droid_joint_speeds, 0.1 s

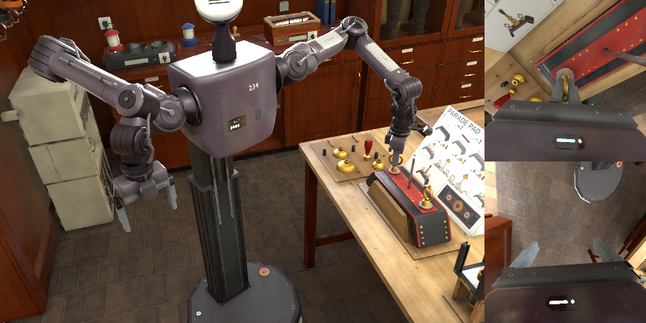R joints 28 136 -15 133 -73 42 122, 284 -394 408, 0 0 -100, 0 100 0, 110. L joints 32 100 -56 106 -64 2 -53, 321 510 155, 0 0 -100, 47 -88 0, 9. Torso joints 834. Base. Camera 1049 -622 1061, -69 45 -57, 59 81 -7

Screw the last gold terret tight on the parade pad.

[-0.01, 0.00, 0.01, 0.00, 0.00, 0.00, 0.00, 0.00, -0.16, 0.01, 0.14, 0.00, 0.03, 0.02, -1.94, 1.00, -0.001, 0.000, 0.000, 0.00]
